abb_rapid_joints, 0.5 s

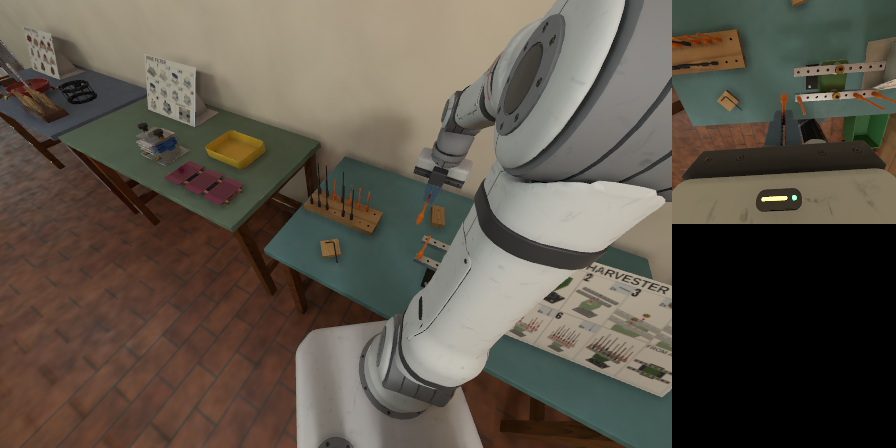R joints 23 2 121 0 55 12, 414 -153 353, 2 0 -100, -58 -81 -1, 4. Torso joints 543. Base. Camera -2 141 808, 61 -7 -79, -12 -99 0
MoveAbsJ [23.5,2.4,121.5,0.2,55.3,12.0], vmax, fine, tool0;
g_MoveTo 3.6;
Set_torso [542.9];
Set_base [0.0,0.0,0.0];

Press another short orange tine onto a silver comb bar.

MoveAbsJ [37.8,-0.2,132.2,-0.2,47.5,-2.1], vmax, fine, tool0;
g_MoveTo 0.0;
